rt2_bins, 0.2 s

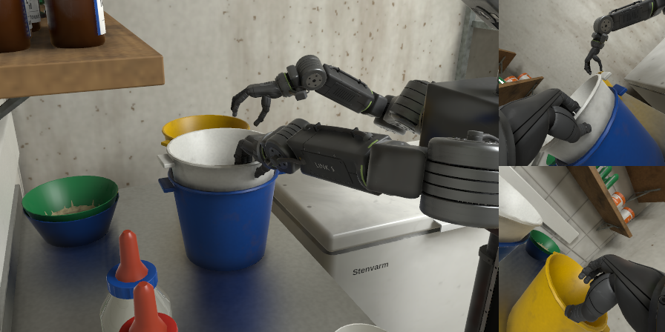R 344 -543 241, 39 -20 -90, 83 -34 44, 48, tips 13 9 104, 17 69 106, 3 69 105, -11 70 103, -23 72 92. L 447 -220 232, 7 -47 -88, 2 88 -47, 0, tips 13 -33 104, 18 -45 105, 3 -41 104, -10 -40 103, -23 -41 92. Camera 776 597 607, -33 -86 -38, -93 36 0

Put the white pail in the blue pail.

0 128 128 128 128 128 128 103 128 128 128 128 128 128 128 128 128 128 128 128 128 128 128 128 128 126 128 128 128 255 128 128 128 128 128 128 128 128 128 128 128 128 128 128 128
